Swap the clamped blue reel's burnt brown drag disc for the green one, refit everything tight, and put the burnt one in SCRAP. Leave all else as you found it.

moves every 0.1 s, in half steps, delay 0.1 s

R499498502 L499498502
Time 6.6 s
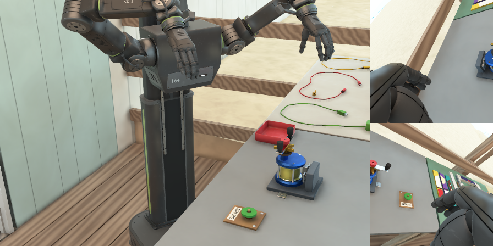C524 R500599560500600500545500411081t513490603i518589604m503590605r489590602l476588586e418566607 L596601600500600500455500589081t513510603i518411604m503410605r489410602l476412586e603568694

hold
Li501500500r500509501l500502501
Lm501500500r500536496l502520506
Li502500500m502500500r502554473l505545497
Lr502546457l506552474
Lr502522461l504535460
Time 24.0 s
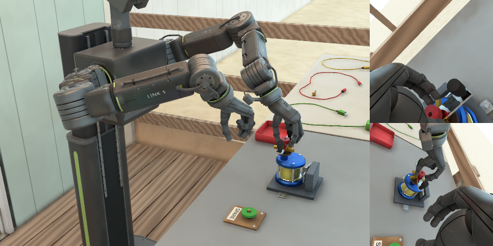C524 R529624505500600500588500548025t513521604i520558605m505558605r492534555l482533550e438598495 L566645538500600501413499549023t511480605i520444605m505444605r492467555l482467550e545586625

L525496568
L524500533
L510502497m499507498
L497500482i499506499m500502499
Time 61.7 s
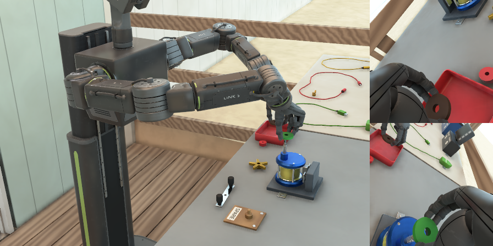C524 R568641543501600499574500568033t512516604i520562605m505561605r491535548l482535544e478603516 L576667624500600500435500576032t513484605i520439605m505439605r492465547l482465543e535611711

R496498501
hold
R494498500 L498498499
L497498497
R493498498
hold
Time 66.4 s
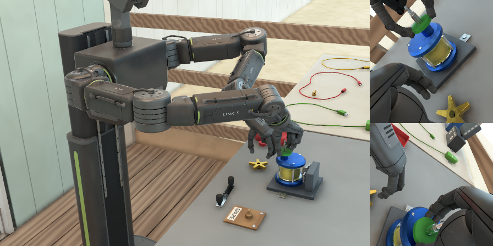C524 R567654542501600500574500568033t512516604i519562605m506562605r491536547l482535543e478610515 L555669569500600500417500556044t513489605i520433605m505433605r492466556l482467550e557604652

hold
Rt501507499i500496500m500497499 L501514502
Rt500502500i500499500m500499500 L501528502
Rt500499500i500501500m500501500 L501542502
Rt500499500i500501500m500501500 L498544501
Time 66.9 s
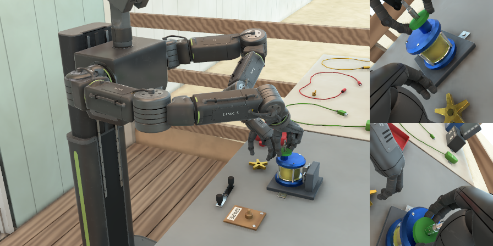C524 R567654542501600500574500568034t512516604i519562606m506562605r491536547l482535543e478610515 L555672569500600500417500556044t513489605i520433605m505433605r492466556l482467550e557605653

Rt500498500i500502500m500502500 L498536501
R496496501t500498500i500503500m500503500 L498526501t500498500i500503500m501503500
R496482501t500494500i500506500m500506500r500500501l500500501 Lt500495500i500505500m501505500
R496464501t501504500i501496500m500497500r500498508l501498507 Li500505500m500505500
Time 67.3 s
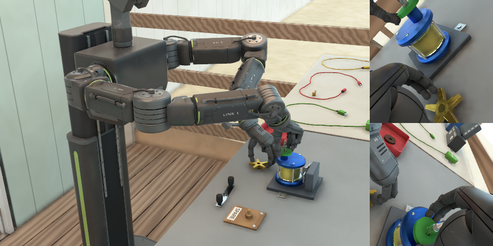C524 R567654542501600500574500568039t512513605i519565605m506565605r491536547l482535543e478610515 L555678569500600500417500556042t513488605i520434606m505434605r492466556l482467550e557609652

R498438501t501506500i501495500 Lt500495500i500505500m500505500
R491418498t501506500i500495500m500495500 Lt500495500i500506500m500505500
R469416486500498500500t500505500i500495500m500495500l500500502 Li500506500m500505500
R437428470500496500500i500497500m500498500e454462463 Lt500495500i500506500m500505500
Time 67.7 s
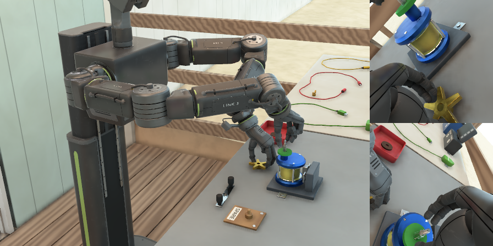C524 R567645542501600500574500568032t513517605i520562606m506562605r492534555l482532549e477606515 L555678569500600500417500556030t513483605i520440606m505440605r492466556l482467550e557610652

R410464455t500508499i500495499m499496499r500500499l500501499 Lt500499500i500506500m500501500e499494496
R393500445501496502500t500501500i500499500m500499500r500500501l500500501 Li500506500
R388532442501494502500m500499500 Lt500497499i500503499m500502499
R388550442t500498500r500500501l500500501 Lt501491499m500505499r500500499
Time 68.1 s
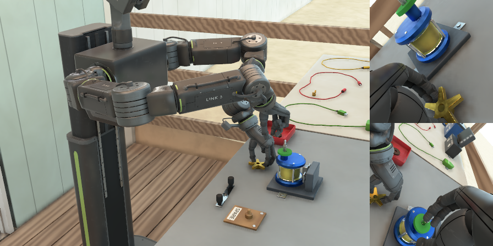C524 R554639535501600499572500569023t513522604i520558605m505558605r491534555l482533550e467602507 L555678569500600500417500556027t513483605i520446606m506441606r492466556l482467550e557609652

R391562446501494502500 L498492501t501486497i499503499m499507498r500500497l500500498
R392568448e400534454 L498484501t501485497i499504499m499507498
R394574449501494502500e400534462 L498472501i499506499m499508498l501500498
R398576450 L498466501t500489498i500505499m500507498r500500498l501500498
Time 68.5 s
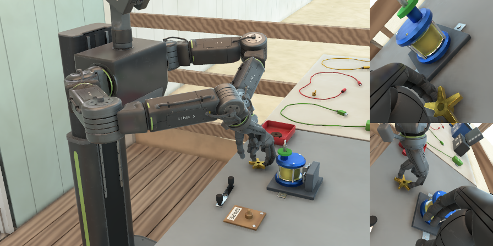C524 R537649526501600499570500571025t512521604i520558606m505558605r491534556l482533550e451607497 L555677569500600500417500556024t513480605i519446606m505442606r492466553l482467548e557609652

R408576455501494502500 L499464502r500500498
R423572462 L499468502r500500498l500500498
R445564474 L501476502i500503499r500500498l500500498
R465552485501498502500
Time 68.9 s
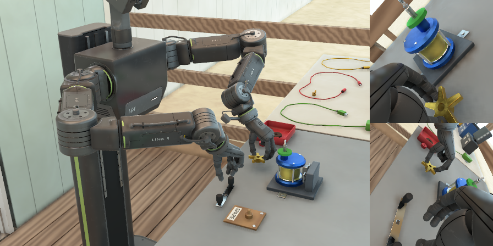C524 R523661519501600500568500573025t512521604i520558606m505558605r491534556l482533550e436613493 L555672569500600500417500556023t513480605i520447606m506442606r492466551l483467546e557606652

R481534493 Lr500500498l500500498
R491516498 L499498502
hold
Lr499499499l500499499
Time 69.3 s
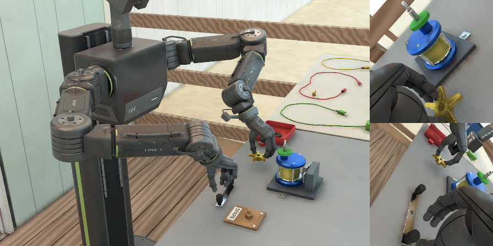C524 R520666517500600500568500573025t512521604i520558606m505558605r491534556l482533550e432616492 L555671569500600500417500556024t513480605i520446605m506442606r492466549l482467544e557605653

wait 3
Lt499489497r500499499l500499499
R501498502
hold
hold
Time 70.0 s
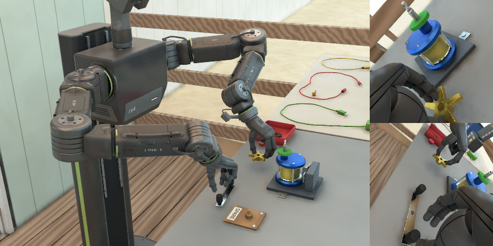C524 R520666517500600500568500573025t512521604i520558606m505558605r491534556l482533550e432616492 L555671569500600500417500556023t513480605i520446605m506442606r491465548l482465543e557605653

R501498502
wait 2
L501472498e497480497
L506442490499498498500e491448492
L512408478t501490498r500499500e488434487
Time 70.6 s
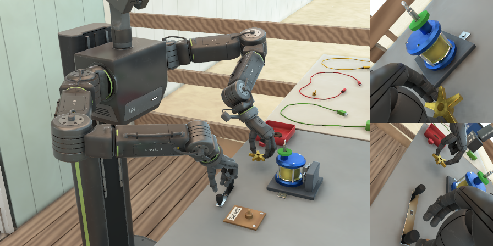C524 R520666517500600500568500573025t512521604i520558606m505558605r491534556l482533550e432616492 L555670569500600500417500556023t512480604i520447605m506442606r491465547l482465543e557605653

L517388466498498499500e484432482
L525380449498498499500i500502499m499507497e479426471
R499500502 L532380437498498499500t500490498e473426458
L539390425497498497500e471438442
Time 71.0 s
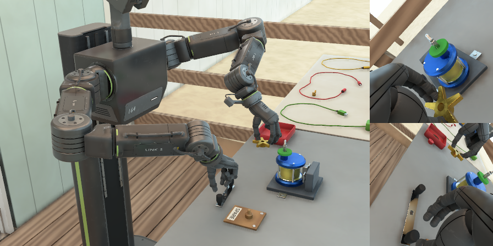C524 R520666517500600500568500573025t512521604i520558606m505558605r491534556l482533550e432616492 L558655564501600499416501555024t513480605i520446605m506442606r492464547l482465543e555594650

L542402415t500489498i500503500m499507498e472458431
L544428413497498497500t500488497i500504499m499508497e477482426
L543454417t500486497e481500424
L533486439m500509497e487510441
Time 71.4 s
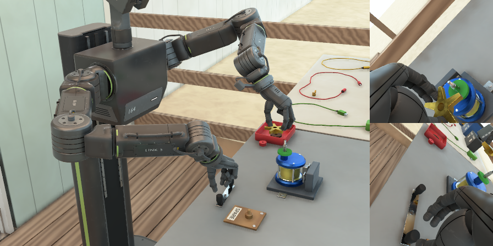C524 R520666517500600500568500573025t512521604i520558606m505558605r491534556l482533550e432616492 L564639551502600499416502554024t513480605i520446605m505442605r492464547l482465543e550585640

L521510463498498499500
L508518485
Lt499489497i500503499m499508497
L501506502498500499500t499491498i500502500m499507498
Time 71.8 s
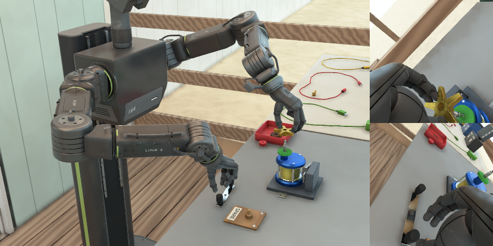C524 R520666517500600500568500573025t512521604i520558606m505558605r491534556l482533550e432616492 L569638543502600498415503553023t513480605i520447605m506442605r492464547l482465543e549587633

hold
hold
hold
L499498502
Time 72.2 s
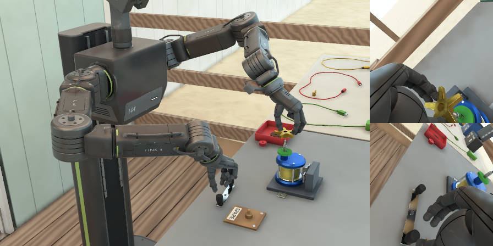C524 R520666517500600500568500573025t512521604i520558606m505558605r491534556l482533550e432616492 L569639543503600497415504553024t513481605i520446606m506442605r492464547l482465543e549587633

L499500502
L499506502501500502500
L501514502503500503500
L501522502
L501528502501500504500
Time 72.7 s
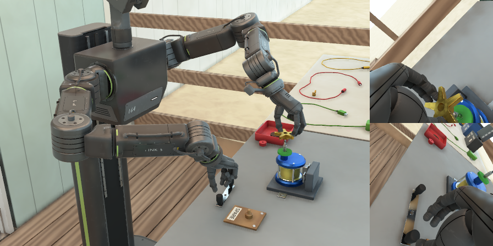C524 R520666517500600500568500573025t512521604i520558606m505558605r491534556l482533550e432616492 L569640543501600498415502553024t513481605i520446606m506442605r492464547l482465543e549588633

L499530502
L499530504
L499528504500500500500
L499524504
